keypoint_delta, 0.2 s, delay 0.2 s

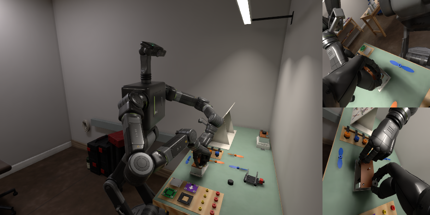R 210 537 835, 1 100 0, 87 0 49, 15, tips 14 31 124, 23 60 125, 6 62 125, -10 43 56, -22 42 51. L 236 536 942, 0 100 0, 80 0 60, 19, tips 15 -29 125, 24 -63 125, 6 -63 126, -10 -40 66, -22 -39 59. Base. Camera 1463, 0 25 97, 100 0 0

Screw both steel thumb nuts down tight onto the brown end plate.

R500500502511500511489500488t503531487i497484494m499486494r500500500l500500500 L500500500486500490514500511t502477492i499509497m500511495r500500497l501500498 B500500500
